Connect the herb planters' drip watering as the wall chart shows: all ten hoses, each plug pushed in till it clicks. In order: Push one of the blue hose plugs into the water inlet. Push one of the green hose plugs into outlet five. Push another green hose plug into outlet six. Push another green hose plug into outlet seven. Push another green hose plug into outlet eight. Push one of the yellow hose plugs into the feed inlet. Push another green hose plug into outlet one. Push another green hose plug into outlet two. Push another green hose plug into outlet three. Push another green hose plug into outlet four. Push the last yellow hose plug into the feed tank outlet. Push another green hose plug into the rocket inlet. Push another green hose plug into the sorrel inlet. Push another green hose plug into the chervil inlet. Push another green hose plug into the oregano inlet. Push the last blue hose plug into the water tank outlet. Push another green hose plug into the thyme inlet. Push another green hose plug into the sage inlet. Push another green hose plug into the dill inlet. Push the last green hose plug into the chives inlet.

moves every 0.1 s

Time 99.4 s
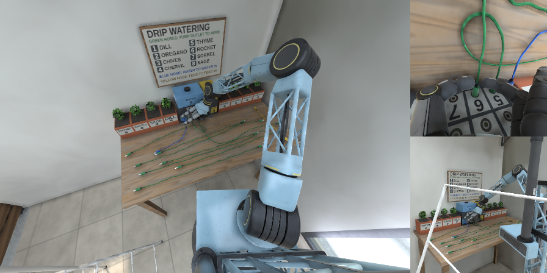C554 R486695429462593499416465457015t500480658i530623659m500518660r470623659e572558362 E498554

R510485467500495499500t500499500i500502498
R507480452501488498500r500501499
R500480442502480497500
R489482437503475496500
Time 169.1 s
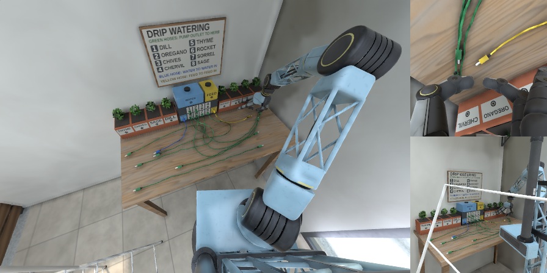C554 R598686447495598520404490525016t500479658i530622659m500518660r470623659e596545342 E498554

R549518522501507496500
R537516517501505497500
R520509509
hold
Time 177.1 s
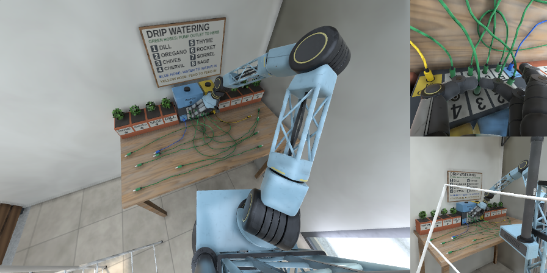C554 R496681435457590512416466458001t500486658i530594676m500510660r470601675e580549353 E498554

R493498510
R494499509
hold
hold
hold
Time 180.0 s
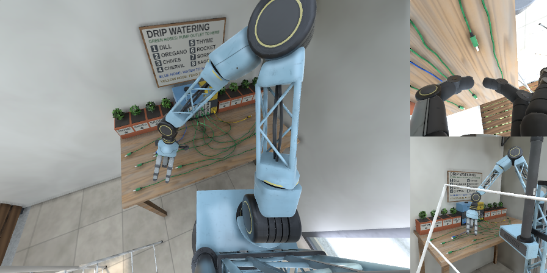C554 R443681334478597487496486401016t500479657i530625656m500518660r470624657e537529337 E498554

R454509453503482499500e465530528
R454509457503483499500e462533527
R454510460503485500500e455527516
R455512463503487500500
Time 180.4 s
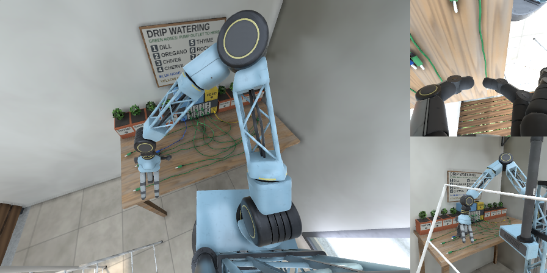C554 R424685316483598487520490403016t500479657i530625656m500518660r470624657e521541347 E498554

R456514465502488500500
R461514472502491501500
R469512481501494501500
R482507490
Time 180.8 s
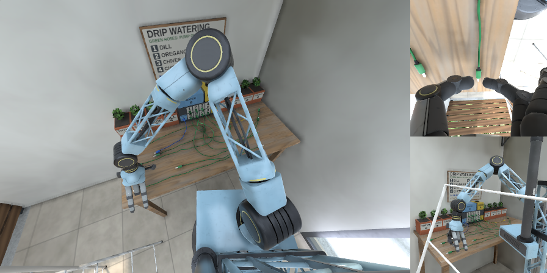C554 R408691305485598487534493406016t500479657i530625656m500518660r470624657e502548346 E498554

R493503497
hold
hold
hold
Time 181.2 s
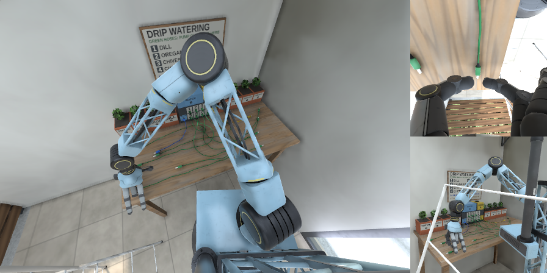C554 R406692304484598487534493406016t500479657i530625656m500518660r470624657e500549346 E498554

hold
R505509500
R509518500
R509525500
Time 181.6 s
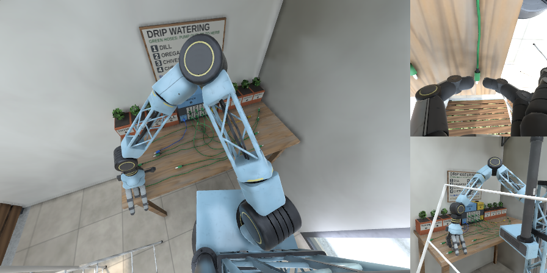C554 R408696304484598487534493406016t500479657i530625656m500518660r470624657e499550346 E498554

R505526501
R502521500
R501514500
R501506500
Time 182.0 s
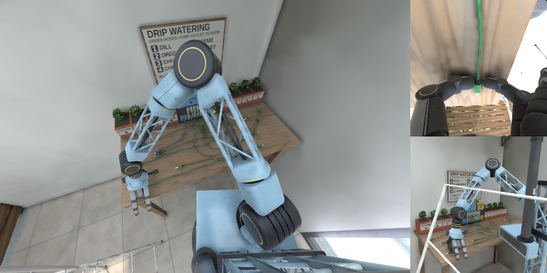C554 R409704304484598487534493406015t500480656i530625656m500518660r470624657e495553346 E498554

hold
Rt500502502m500497500
Rt500503502m500495500
hold
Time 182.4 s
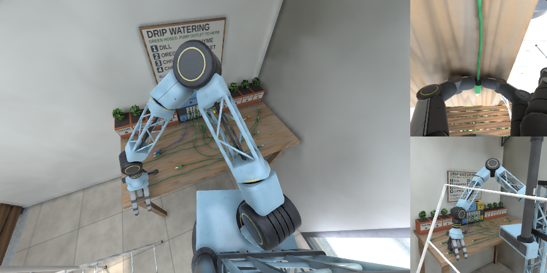C554 R409704304484598487534493406010t500482656i530625656m500515660r470624657e494553346 E498554

R501503499t500503502m500495501
Rm500496501
Rt500502501m500495500
Rt500499500i500499501m500498498r500499501
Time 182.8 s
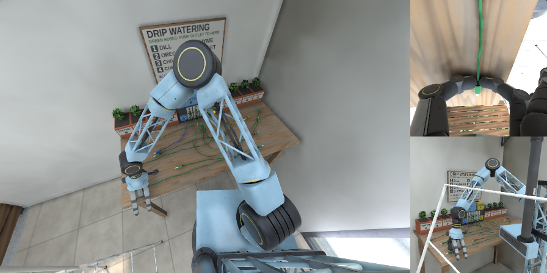C554 R409704304484598487534493406004t500484657i530625656m500511660r470624657e494553346 E498554

Rt500503498i500493506m500493495r500494505
Rt500506497m500488493r500493506
Rt500507497i500493506m500488493r500492506
Rt500508498i500492506m500488494r500492506
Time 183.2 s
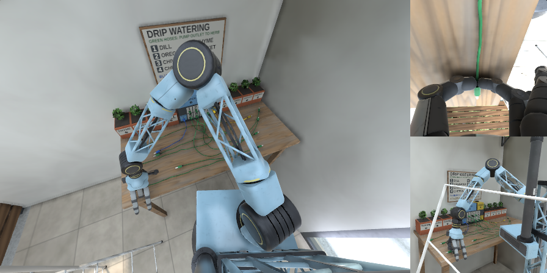C554 R409704304484598487534493406001t500484655i530618663m500508657r470617663e494553346 E498554

Ri500492506r500492506
Ri500492506r500492505
Rt500508497i500492505m500488494r500492505
Ri500492505r500492505
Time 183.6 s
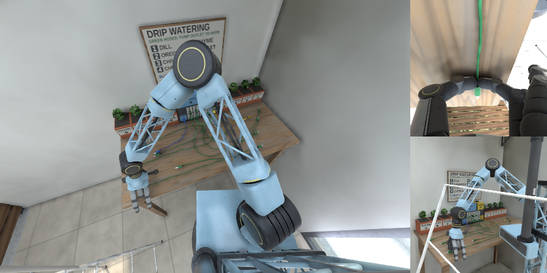C554 R409704304484598487534493406000t500485656i530608670m500508658r470607670e494553346 E498554

R502493500i500493504r500492505
R503477501499502499500i500493504r500492505
R508458507499505499500t500508497i500494503m500489494r500493504
R517445515498510499500t500507497i500495502m500490495
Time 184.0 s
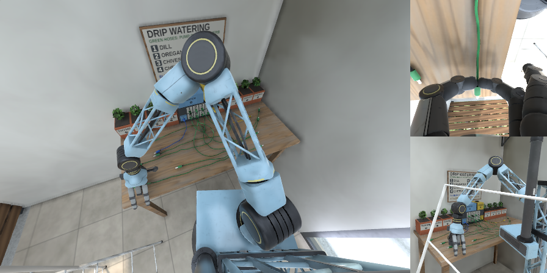C554 R411692306484598487529492405000t500485657i530600674m500508659r470598675e501548345 E498554

R526446523498513499500t500508497i500496502m500489494r500498501e557470497
R533455529497513499500t500508496i500496502m500487493e558475498
R536465533497513498500t500509496m500486492e555477495
R539472537497515498500t500509495e548471481
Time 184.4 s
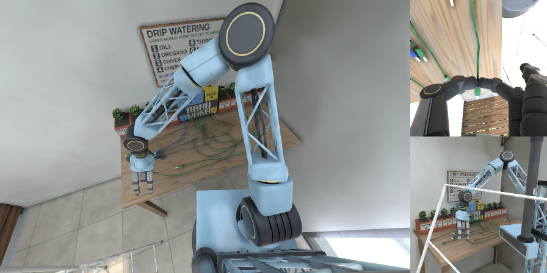C554 R424674318483598487510489401000t500486657i530596676m500508659r470597676e523536342 E498554

R543477540497516498500e540466468
R546482544496517498500e534465461
R548486548496519499500e528470462
R549491550496520499500e529481474
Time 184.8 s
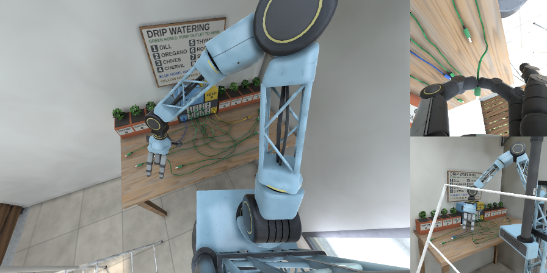C554 R443667336481597487485484402000t500486657i530595676m500508659r470597676e539522328 E498554

R550494551496520499500e533491488
R550498552496520499500e534498497
R548500552496520500500e532501501
R547502552496520500500e530503504
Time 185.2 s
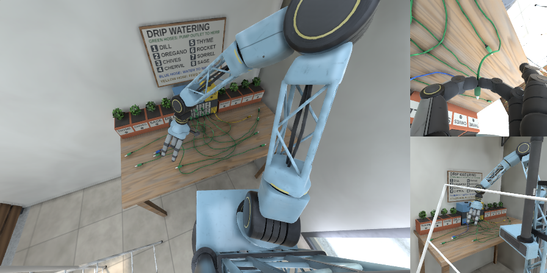C554 R464666357477596487458478412000t500486657i530595676m500508659r470597676e553520325 E498554

R547504553496521500500t500508496i500499500m500487493r500499500
R546506554497521500500t500509495m500485492
R545508554497520501500
R543509555497519501500r500498500
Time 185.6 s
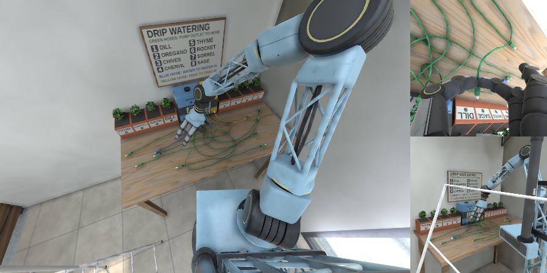C554 R483669379472595489435473429000t500486657i530594677m500508660r470596676e564524329 E498554

R543511557497518501500m500485491
R540512557498518501500
R538514558498517502500
R535515559498516502500
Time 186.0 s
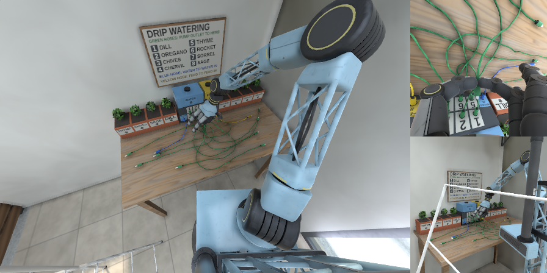C554 R499674403467594492420468449000t500486657i530594677m500508660r470594676e574532337 E498554

R532516561499515502500
R526517560499513501500
R520517557500511501500
R511514544
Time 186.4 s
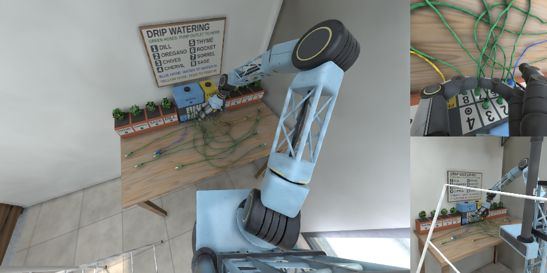C554 R509681427464593496413465464000t500486657i530594677m500508660r470594676e579544349 E498554

R504509528501503500500
R499503513
Rt500507497m500489494
R500499500t500504498i500499500m500493497r500499501
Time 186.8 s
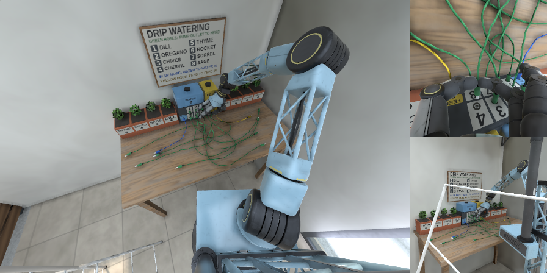C554 R510683432464593497413466465000t500485658i530594677m500508660r470594676e579549353 E498554

Rr500500501
Ri500501500m500493496
Ri500501500
hold
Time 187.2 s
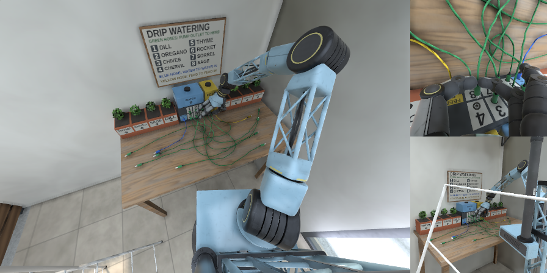C554 R510683432465593497413466465000t500485658i530594676m500508660r470594677e579548353 E498554

hold
R499499502
R499498503
R499497504
R499496504499501500500
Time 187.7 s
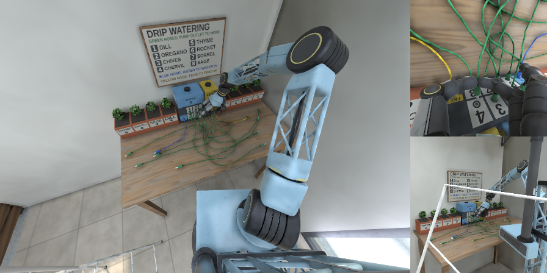C554 R509682433465593497413466465000t500485658i530594677m500508660r470594677e579548353 E498554

R499496505
R499497505
R498498505
R498499505
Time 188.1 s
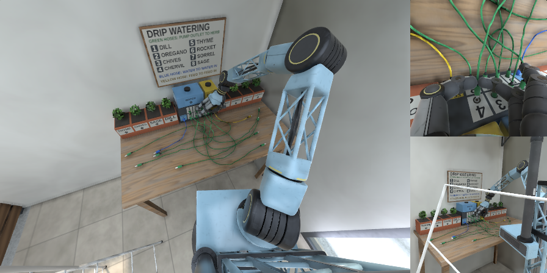C554 R509681435465593496412466466000t500485658i530594677m500508660r470594677e578549354 E498554

R498500505
R499500505
R498498505502499500500
R497497504503497501500
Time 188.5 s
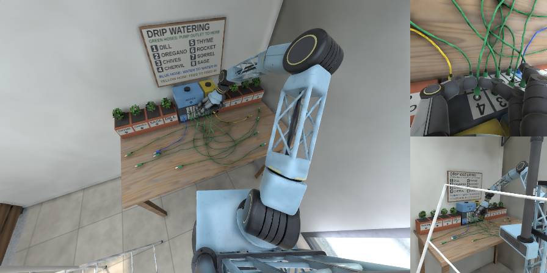C554 R508681437465594497413466466000t500485658i530594677m500508660r470594677e578550355 E498554

R496497504504495502500t500506497m500491495r500501499
R497497506503495502500t500508496m500489494
R496498507503496501500t500509495m500488493
R496497507503497501500t500510495m500487492
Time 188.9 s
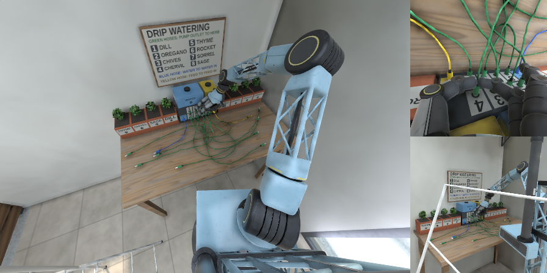C554 R507680438463593498415466459000t500485659i530594677m500508660r470595676e579551355 E498554

R495497508t500511494m500486491
R495497509m500485490
R494498510
R494498509m500486492
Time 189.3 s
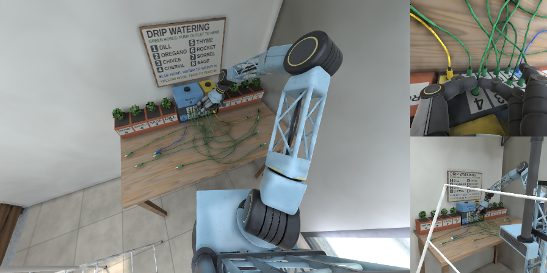C554 R507680440463593499416466458000t500485659i530594677m500507660r470595676e579552356 E498554

R494498510
Rt500511493m500485491
hold
hold
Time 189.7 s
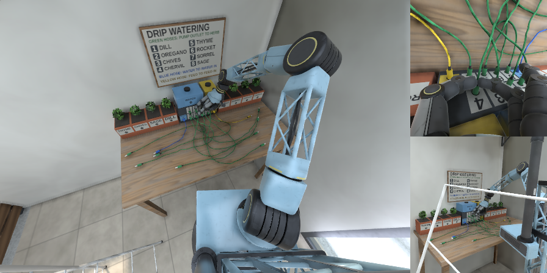C554 R507680440463593499416466458000t500485659i530594677m500507660r470595676e579552356 E498554

hold
R497498505t500511494i500502499m500486492r500501499
R498499502t500505496i500512494m500494496r500511494
R500499499t500498498i500521487m500506499r500517491
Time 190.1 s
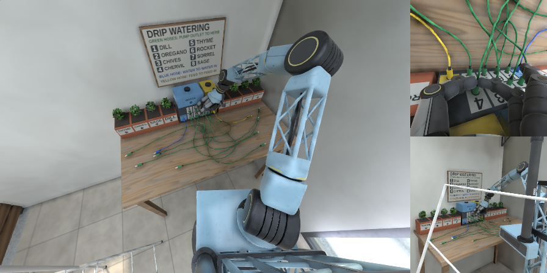C554 R507680440462593500416466458000t500485659i530597675m500507660r470597675e579552355 E498554

R501499496t500495499i500522486m500511500r500523486
R502499494t500494500i500516489m500512501r500517489
R505498491t500495500i500511492m500508502r500514489
R513495483500502499500t500498500i500507494m500503501r500507494
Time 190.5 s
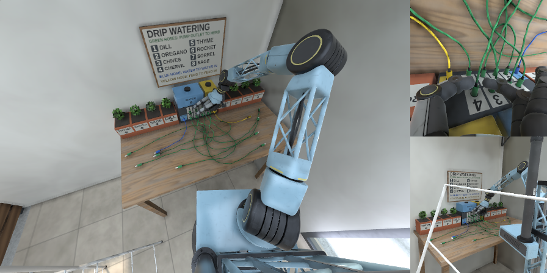C554 R508680437462593500416466457016t500479658i530620661m500519660r470621660e581550354 E498554

R523492473500506499500
R535490469501515498500m500499500
R546492471501523496500
R551495480501528495500
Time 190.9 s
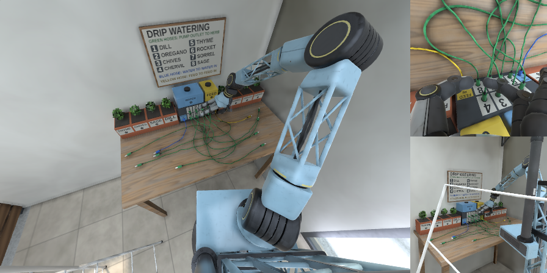C554 R521676427466594508408469474016t500479658i530624657m500519660r470624657e583537340 E498554

R550497489501529495500
R548501498500529494500
R545503502500529494500
R543504505499529494500
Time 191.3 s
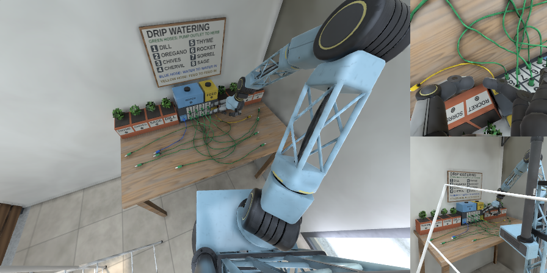C554 R542676424479596520404476514016t500479658i530624657m500518660r470624657e577528331 E498554

R544505508499530494500
R543507510498530494500
R542510512498529494500e465502513
R543512515497529494500
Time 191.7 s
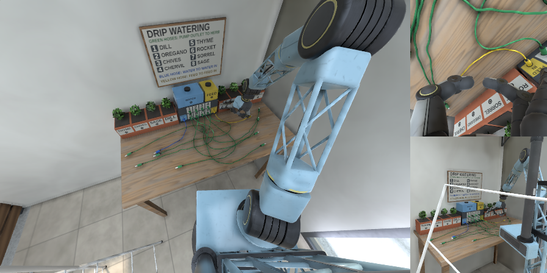C554 R560679428495597524417483553016t500479658i530624657m500518660r470624657e566527333 E498554

R544513517497529494500
R546518520496529494500
R547521522496528495500
R540523521497521496500
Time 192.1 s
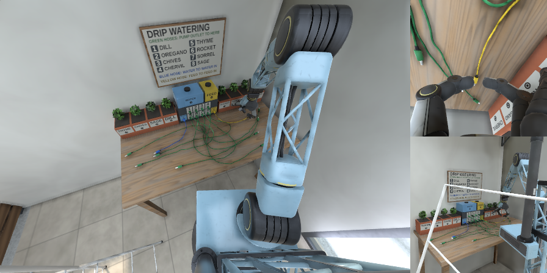C554 R579686435510598517445491583016t500479658i530624657m500518660r470624657e558534344 E498554

R530521516498513497500
R516513508
R506505504
R500500501501500499500
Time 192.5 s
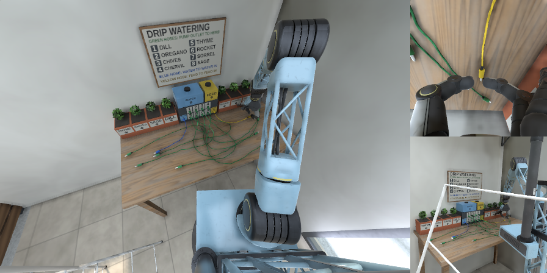C554 R588692439514598514455494589016t500479658i530624657m500518660r470624657e558541351 E498554

hold
hold
R496515503
R493530505
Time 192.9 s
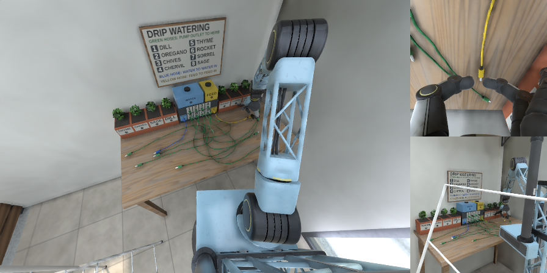C554 R587693440514598515455493589016t500479658i530624657m500518660r470624657e557542352 E498554

R493534504
R497524502
R499512499
hold
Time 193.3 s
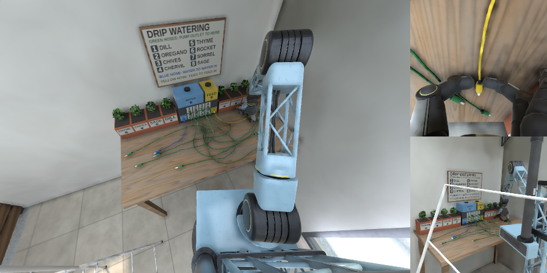C554 R586703441514598515455493589015t500479657i530624657m500518660r470624657e556548357 E498554

Rt500500501
Rt500502501m500496500
Rt500503501m500495500
Rt500503501m500495500
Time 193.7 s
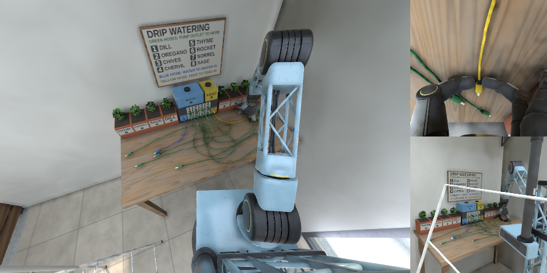C554 R586703441514598514455494589011t500481657i530624657m500516660r470624657e556548357 E498554

Rt500503501m500495500
Rt500503501m500495500
Rm500495500
Rt500499501m500499500
